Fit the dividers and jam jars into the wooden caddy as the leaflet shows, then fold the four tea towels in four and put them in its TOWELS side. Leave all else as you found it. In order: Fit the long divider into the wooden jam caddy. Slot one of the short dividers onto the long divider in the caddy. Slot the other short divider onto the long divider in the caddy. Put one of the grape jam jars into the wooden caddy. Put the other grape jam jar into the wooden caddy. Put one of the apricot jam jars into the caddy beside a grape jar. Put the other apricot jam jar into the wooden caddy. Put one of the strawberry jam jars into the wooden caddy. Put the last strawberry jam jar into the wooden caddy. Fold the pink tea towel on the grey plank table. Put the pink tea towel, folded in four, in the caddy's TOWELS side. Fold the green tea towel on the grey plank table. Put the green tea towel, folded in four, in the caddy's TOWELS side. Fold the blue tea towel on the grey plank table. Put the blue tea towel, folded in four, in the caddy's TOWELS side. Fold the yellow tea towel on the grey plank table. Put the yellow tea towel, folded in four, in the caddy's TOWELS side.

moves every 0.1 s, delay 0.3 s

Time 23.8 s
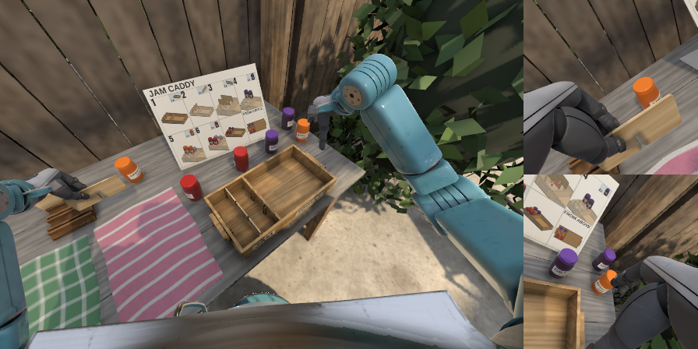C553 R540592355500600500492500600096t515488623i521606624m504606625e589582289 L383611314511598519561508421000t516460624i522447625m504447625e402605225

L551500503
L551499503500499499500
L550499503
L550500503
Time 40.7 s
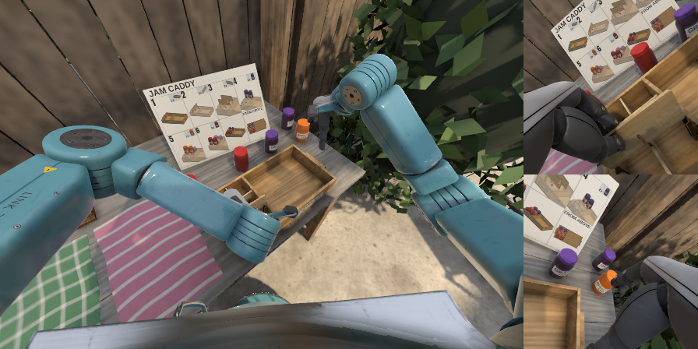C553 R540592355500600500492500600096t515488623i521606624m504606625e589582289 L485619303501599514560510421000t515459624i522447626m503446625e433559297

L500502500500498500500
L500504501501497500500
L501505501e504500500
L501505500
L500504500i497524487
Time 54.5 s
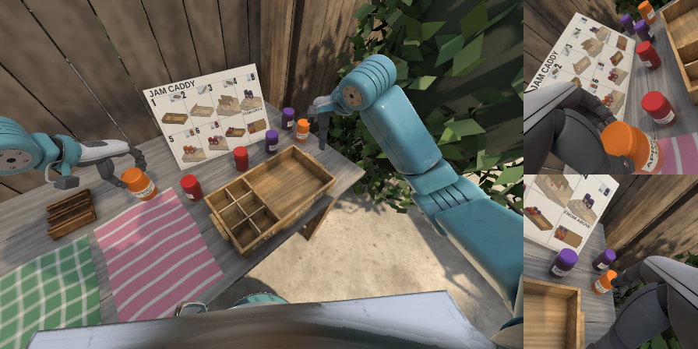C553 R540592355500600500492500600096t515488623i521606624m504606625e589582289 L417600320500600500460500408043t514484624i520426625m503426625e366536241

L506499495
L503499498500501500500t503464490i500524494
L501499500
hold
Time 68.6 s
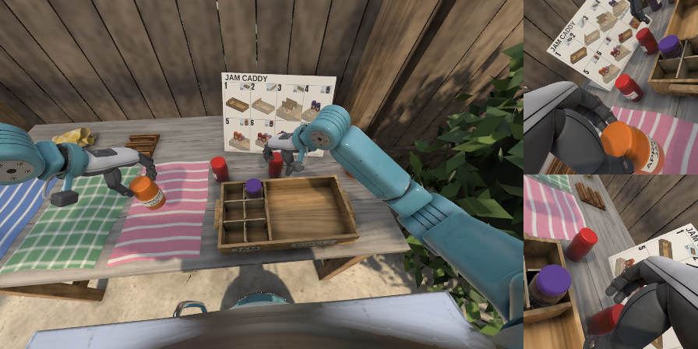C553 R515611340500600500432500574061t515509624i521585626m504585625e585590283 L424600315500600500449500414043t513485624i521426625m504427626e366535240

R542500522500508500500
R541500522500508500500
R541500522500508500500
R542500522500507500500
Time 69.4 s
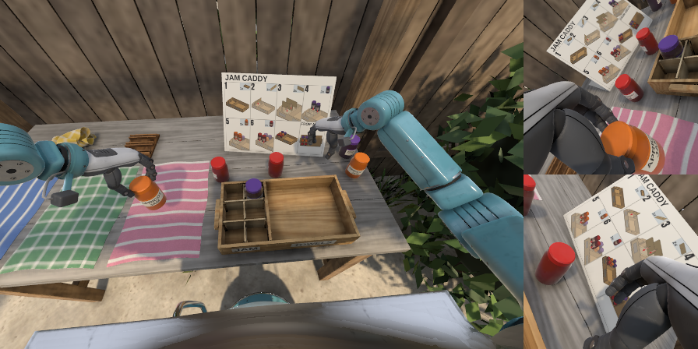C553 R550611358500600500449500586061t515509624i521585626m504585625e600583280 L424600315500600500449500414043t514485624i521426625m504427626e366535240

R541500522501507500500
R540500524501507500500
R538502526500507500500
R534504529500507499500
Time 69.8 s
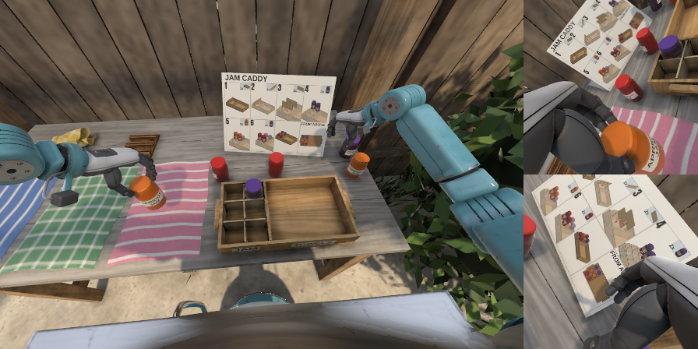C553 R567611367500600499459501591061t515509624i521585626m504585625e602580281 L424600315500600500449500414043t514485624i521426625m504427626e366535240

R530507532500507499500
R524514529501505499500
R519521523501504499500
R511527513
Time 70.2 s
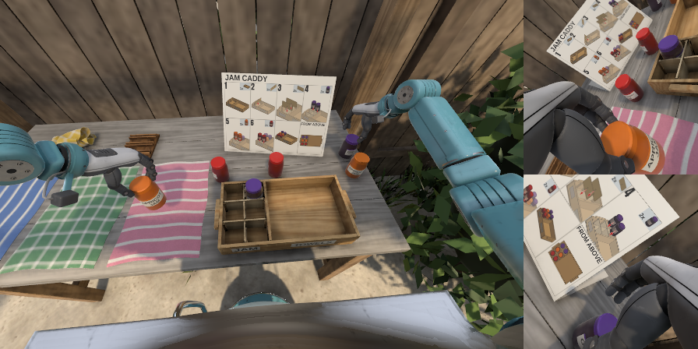C553 R582612379500600499468500595061t515509624i521585626m504585625e601575285 L424600315500600500449500414043t514485624i521426625m504427626e366535240

R504529505
R500525501
R499517500
R500509500
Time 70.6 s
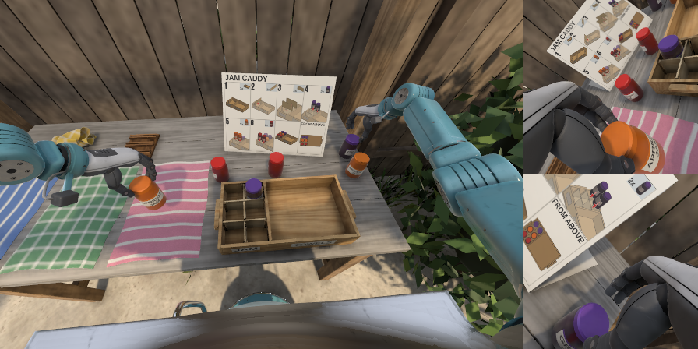C553 R589622387500600500473500596061t515509624i521585626m504585625e594571293 L424600315500600500449500414043t514485624i521426625m504427626e366535240

hold
hold
hold
Rt500505500i500496500m500495500
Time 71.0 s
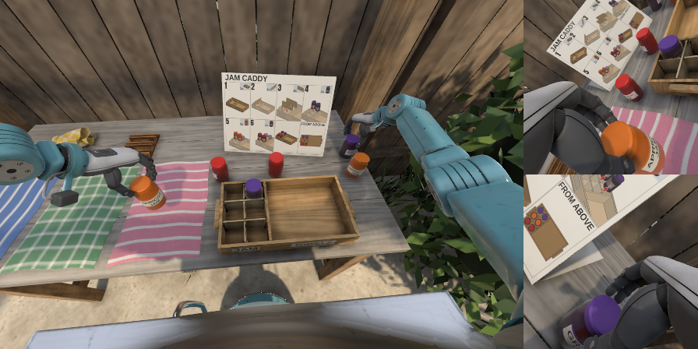C553 R589628387500600500473500596061t515509624i521585626m504585625e591573293 L424600315500600500449500414043t514485624i521426625m504427626e366535240

hold
Ri500496500m500495500
Rt500504500i500495500m500495500
Rt500499500i500495500m500495500
Ri500495500m500495500
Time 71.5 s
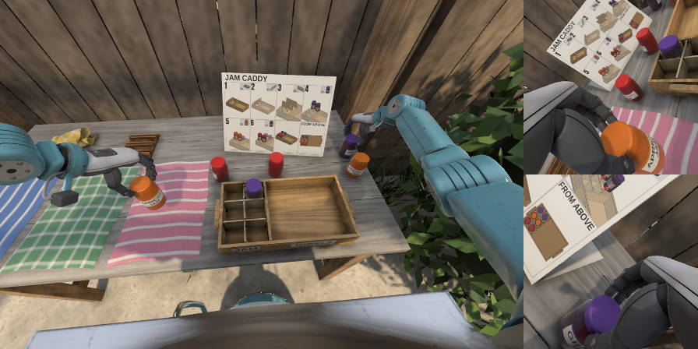C553 R589628387500600500473500596054t515513625i521581626m504581625e591573294 L424600315500600500449500414043t514485624i521426625m504427626e366535240

Ri500494500m500495500
Ri500494500m500495500
Rt500502500i500499500m501500500
Rt501515498i500492498m501497499
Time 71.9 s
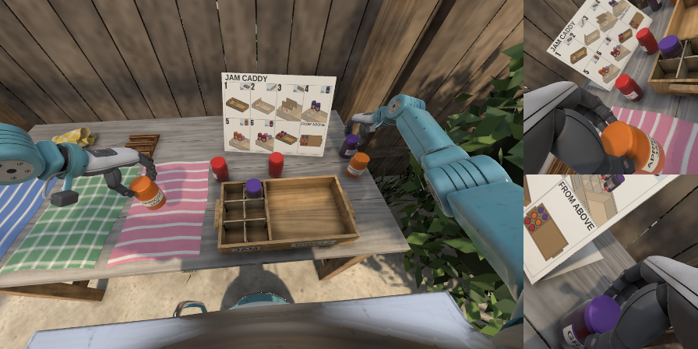C553 R589628387500600500473500596049t515512625i521576626m504575625e591573293 L424600315500600500449500414043t514485624i521426625m504427626e366535240

Rt502528495i499485496m500494498
Rt503535491i499478493m500489496
Ri499478494
Rt503535491i499476493m501487496
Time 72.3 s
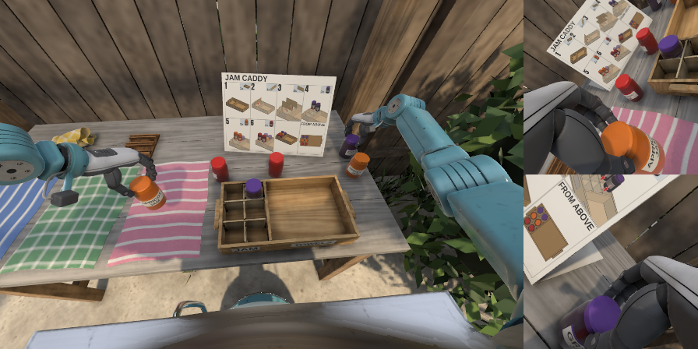C553 R589628387500600500473500596045t515514624i521574626m504574625e591573293 L424600315500600500449500414043t514485624i521426625m504427626e366535240

hold
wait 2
R500493500
R500485500
R500474500
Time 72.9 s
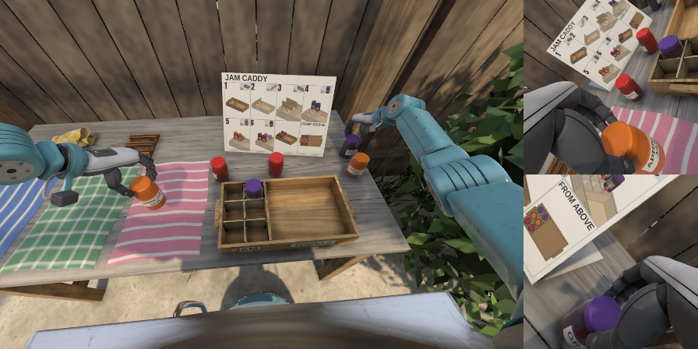C553 R589628387500600500473500596043t514515624i521573625m504573625e591573293 L424600315500600500449500414043t514485624i521426625m504427626e366535240

R499466499
R493462494500499500500
R487462489500497500500
R479466482500496501500e516500490
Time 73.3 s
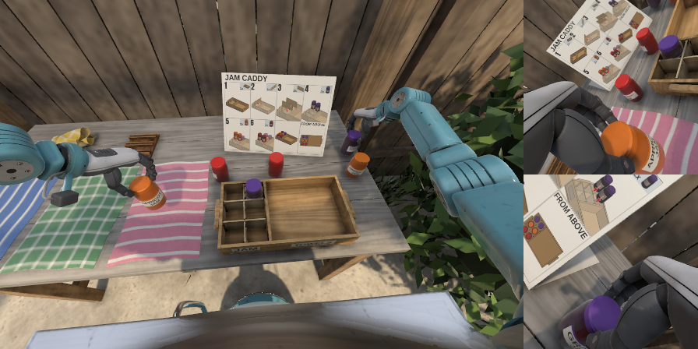C553 R589621387500600500473500596043t514515624i521573625m504572625e593572293 L424600315500600500449500414043t514485624i521426625m504427626e366535240

R474469478500495501500e515501489 Lt505464490
R470473476499494500500e511502491
R468477477499493500500e508502492
R464485477500493500500t505536490
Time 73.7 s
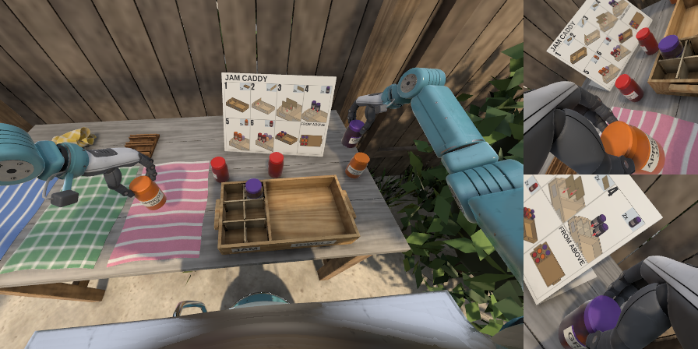C553 R583606381500600500469500595043t514515624i521573625m504572625e598571290 L424600315500600500449500414043t514485624i521426625m504427626e366535240

R461492477500493501500
R459497477499493501500
R459498478499493501500
R459498477500493500500
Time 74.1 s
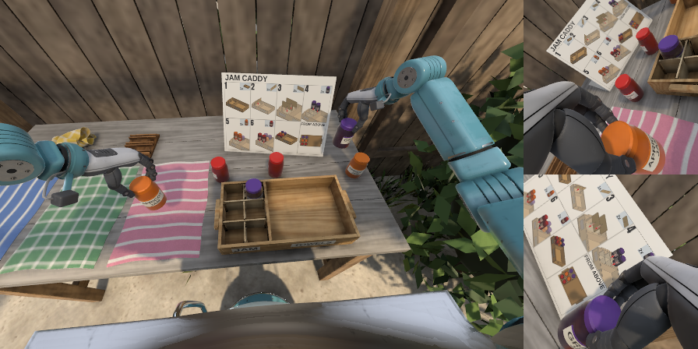C553 R569599372501600500460500592043t515515624i521573625m504572625e602572286 L424600315500600500449500414043t515485624i521426625m504427626e366535240

R459498477500493500500
R459498477500493500500
R459498478500493500500
R459498477500493500500
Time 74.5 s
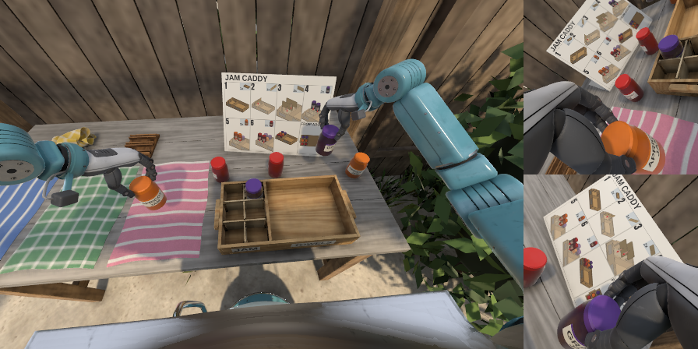C553 R552598362500600500451500587043t516515624i521573625m504572625e600576285 L424600315500600500449500414043t515485624i521426625m504427626e366535240

R459498477499493501500
R459498477499493501500t502535491
R458497478500493500500
R459497478500493500500
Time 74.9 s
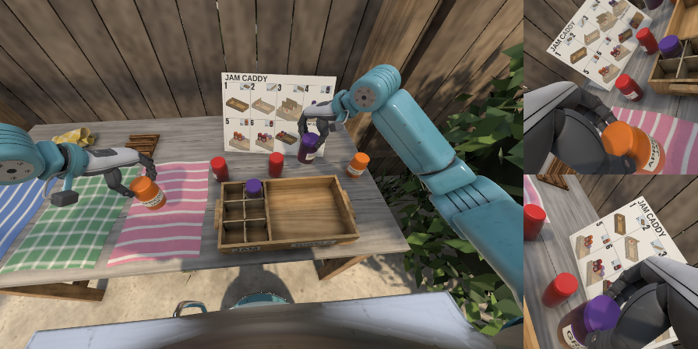C553 R534598353501600500443500582043t516515624i521573625m504572625e595579286 L424600315500600500449500414043t515485624i521426625m504427626e366535240

R459497477500493500500 Lt502463489m501513495
R459498477500493501500
R458498478500494501500
R458499481499494500500
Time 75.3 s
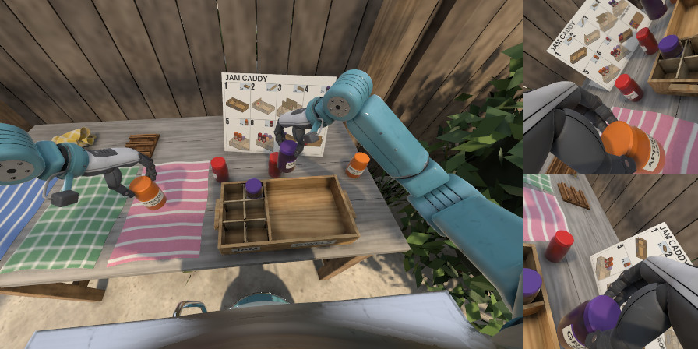C553 R517597344500600500435500576043t515515624i521573625m504572625e588582289 L424600315500600500449500414043t515485624i521426625m504427626e366535240

R457500484500495500500
R455500487500497500500
R455501488500497500500
R457503490
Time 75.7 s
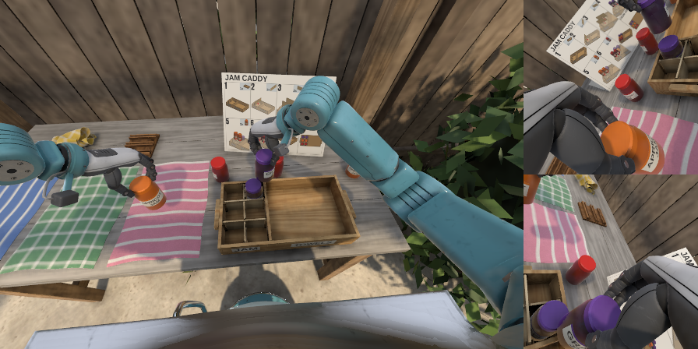C553 R500597335500600500428500570043t515515624i521573625m504572625e577583292 L424600315500600500449500414043t514485624i521426625m505427625e366535240

R461507491500498501500
R474514493500498501500
R487521496
R497521499
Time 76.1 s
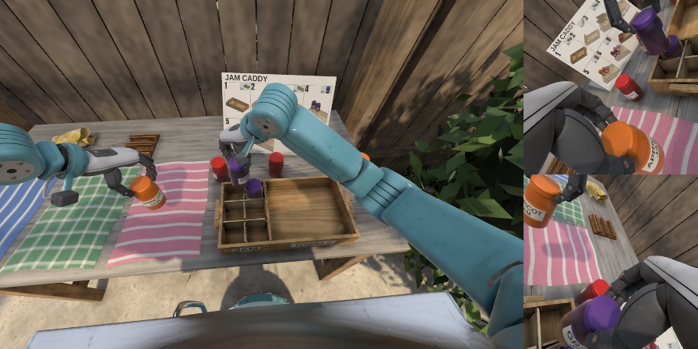C553 R481599331501600500426501567043t515515624i521573625m504572625e562583295 L424600315500600500449500414043t514485624i521426625m505427625e366535240

R500516500
R501510500
R500507500
R500507500 Lt504464490m500513496
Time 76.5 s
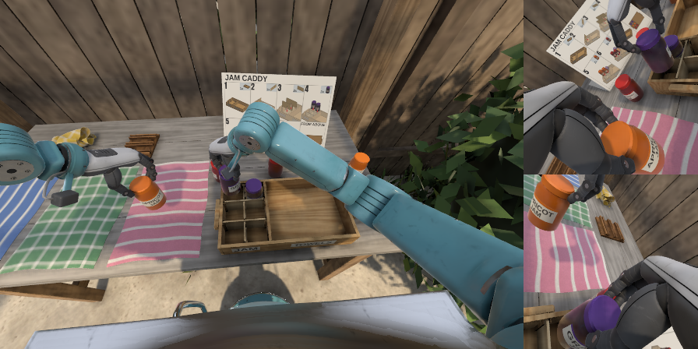C553 R476607329500600500425500566043t515515624i521573625m504572625e558586292 L424600315500600500449500414043t514485624i521426625m505427625e366535240

R500508499
R500509499
R500510500
R500513500
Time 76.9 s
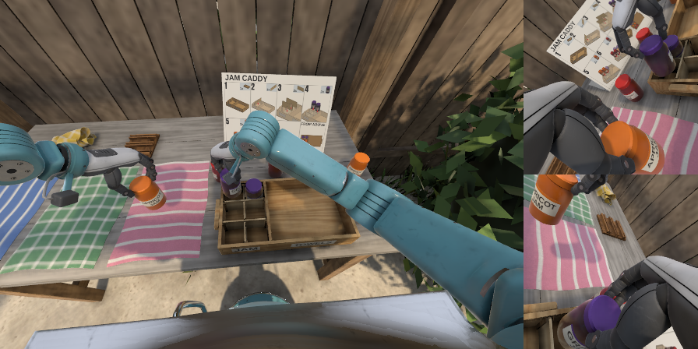C553 R476610330500600500425500566043t515515624i521573625m504572625e558588291 L424600315500600500449500414043t515485624i521426625m504427625e366535240

R501515500
R500516500
R500516500
R500516499
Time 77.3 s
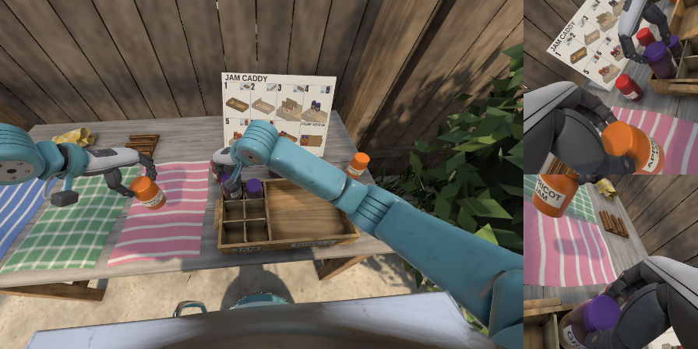C553 R476616329500600500425500566043t515515624i521573625m504572625e559590289 L424600315500600500449500414043t515485624i521426625m504427625e366535240

R501514499
R500510500t502536490i499477494m500489497
R500507500
R500505500
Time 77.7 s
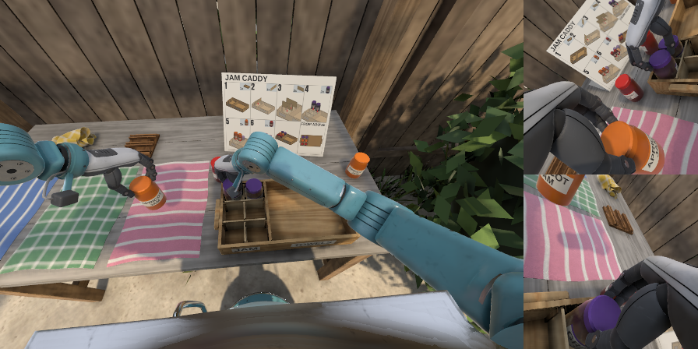C553 R476623329500600500425500566043t515515624i521573625m504572625e560592287 L424600315500600500449500414043t515485624i521426625m504427625e366535240

hold
R500500500
hold
hold
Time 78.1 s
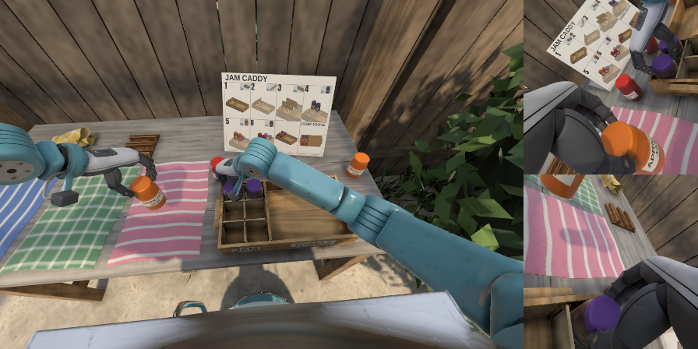C553 R476626329500600500425500566043t514515624i521573626m504573625e560593286 L424600315500600500449500414043t515485624i521426625m504427625e366535240

R501501500t502518497i500488497m500494498
Rt500499500i500499500m500499500
Ri500501500m500501500
Rt500499500i500501500m500502500
Rt500499500i500502500m500502500
Rt500498500i500502500m500503500
Rt500494500i499509500m500508500
Rt501495500i499510500m500509500
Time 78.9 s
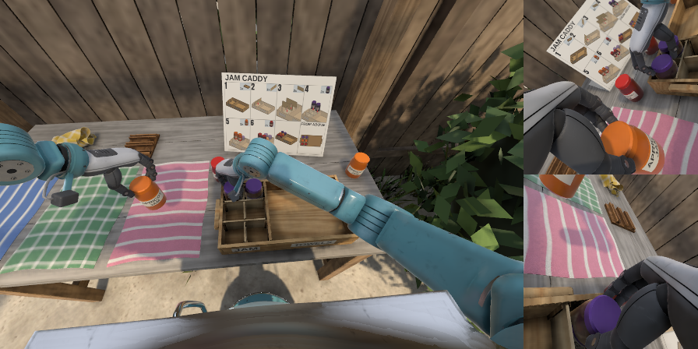C553 R476626330500600500425500566048t514512624i522576626m504575625e560594286 L424600315500600500449500414043t515485624i521426625m504427625e366535240

Rt501498500i500507500
Ri500502500
Rt500501500
Rt500501500
hold
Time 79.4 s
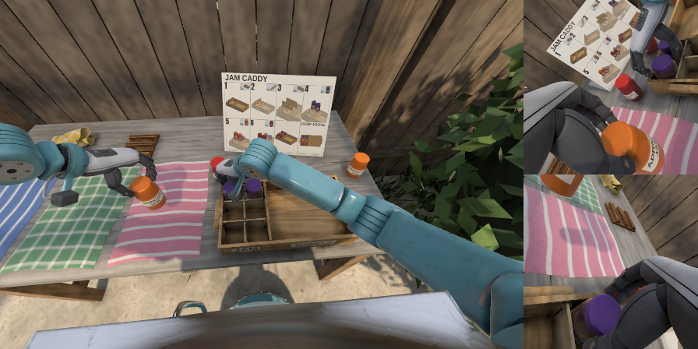C553 R476626330500600500425500566062t515508624i521585626m504583625e560594286 L424600315500600500449500414043t515485624i521426625m504427625e366535240

hold
R500493500
R500485500
R502477500
R507473501500501499500
R520476505500502499500
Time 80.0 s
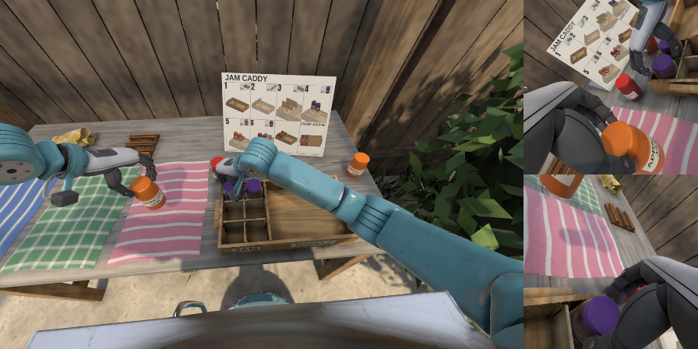C553 R476625330500600500425500566061t515509624i521585626m504584625e560593286 L424600315500600500449500414043t515485624i521426625m504427625e366535240

R533482509500502500500
R542488511500503500500e534494502
R545491512500503500500
R546494513500504500500
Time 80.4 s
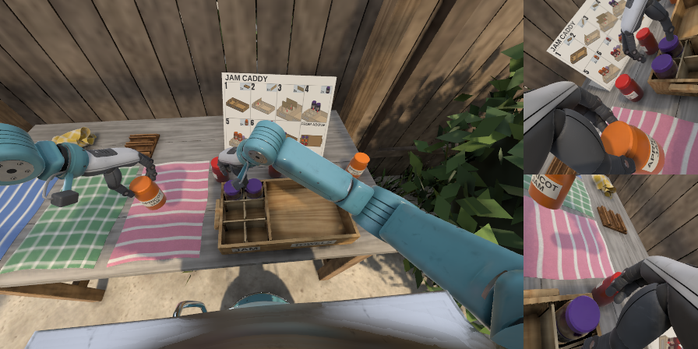C553 R482615331500600500426500567061t515509624i521585626m504584625e562590289 L424600315500600500449500414043t515485624i521426625m504427625e366535240

R547497513500505500500
R547499513500506500500
R547500513500506500500
R547500513500506500500
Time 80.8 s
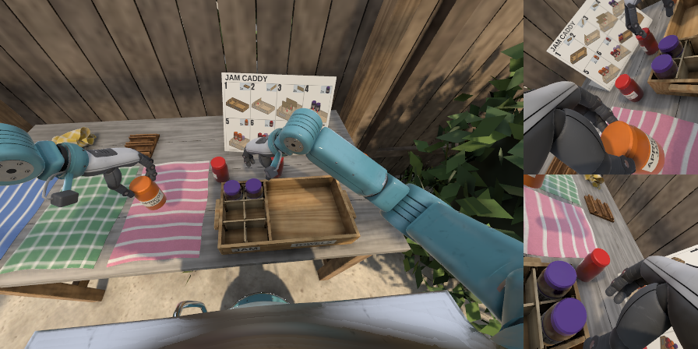C553 R500611336500600500430500571061t515509624i521585626m504584625e576588288 L424600315500600500449500414043t515485624i521426625m504427625e366535240

R547500513499506499500
R547500514499506499500
R547500514500506500500
R547501513500506500500
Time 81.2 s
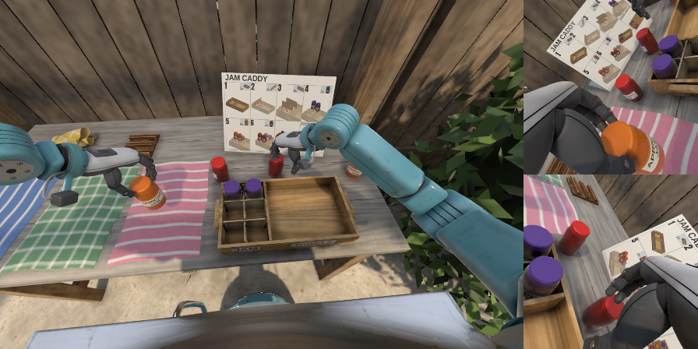C553 R520611341500600500436500577061t515509624i521585626m504584625e590587283 L424600315500600500449500414043t515485624i521426625m504427625e366535240

R547500513500507500500
R547500513500507500500
R547500513500506500500
R547500513500506500500
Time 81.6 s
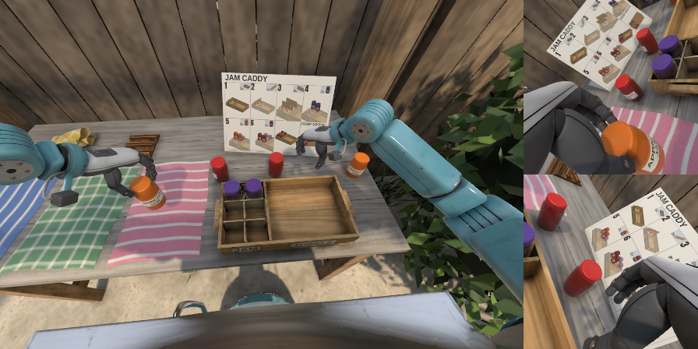C553 R540611347500600500443500582061t515509624i521585626m504584625e601583278 L424600315500600500449500414043t515485624i521426625m504427625e366535240

R547500513500506499500
R546500513500506499500 Lt502464490
R546500513500506500500
R546503513500506500500
